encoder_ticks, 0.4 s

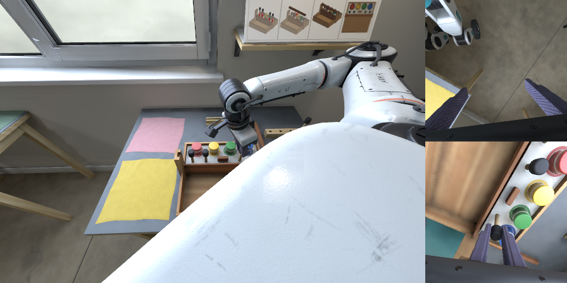R joints 91 75 -102 135 -100 97 -9, 289 -349 119, -9 -25 -96, 94 -34 0, 23. L joints -10 109 21 121 112 -89 36, 341 371 262, 0 0 -100, 0 100 0, 128. Torso joints 349. Base. Head -42 50. Camera 127 -51 553, 48 -43 -77, -67 -74 0
3082,2897,892,3587,911,3157,1946,23,1939,3289,2286,3423,3318,1032,2455,128,349,0,0,2048,1570,2618

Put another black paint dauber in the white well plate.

3065,2894,884,3581,890,3141,1946,18,1939,3289,2286,3423,3318,1032,2455,128,349,0,0,2048,1570,2618
